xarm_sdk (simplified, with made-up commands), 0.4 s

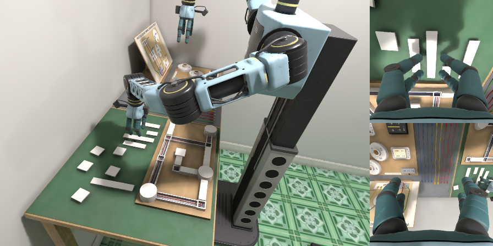R 390 -265 361, 0 0 -100, 0 100 0, 112, tips 19 -66 131, 19 66 131, -19 66 131, -19 -66 131. L 507 111 58, 0 0 -100, 0 -100 0, 32, tips 19 24 131, 19 -24 131, -19 -24 131, -19 24 131. Base. Camera 261 776 658, 6 -79 -62, -98 -15 10
right.set_servo_cartesian([390.2, -265.0, 360.7, 179.9, -0.1, 180.0])
right.set_gripper_position(850)
right.move_thumb(18.6, -65.9, 131.2)
right.move_index(18.6, 65.7, 131.2)
right.move_middle(-18.6, 65.7, 131.2)
right.move_ring(-18.6, -65.7, 131.2)
left.set_servo_cartesian([507.4, 111.2, 58.4, 179.9, 0.3, -0.1])
left.set_gripper_position(243)
left.move_thumb(18.7, 24.1, 130.7)
left.move_index(18.6, -24.1, 131.4)
left.move_middle(-18.6, -24.1, 131.3)
left.move_ring(-18.6, 24.2, 131.4)
base.move(0.0, 0.0, 0.0)

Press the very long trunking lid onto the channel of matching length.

right.set_servo_cartesian([390.5, -265.0, 360.6, 179.9, -0.1, 180.0])
left.set_servo_cartesian([506.9, 111.0, 24.3, 179.8, 0.2, 0.0])
left.set_gripper_position(242)
left.move_thumb(18.7, 24.0, 130.8)
left.move_index(18.6, -24.5, 130.9)
left.move_middle(-18.6, -23.8, 131.2)
left.move_ring(-18.6, 24.3, 130.9)
base.move(-0.1, 0.1, 0.0)
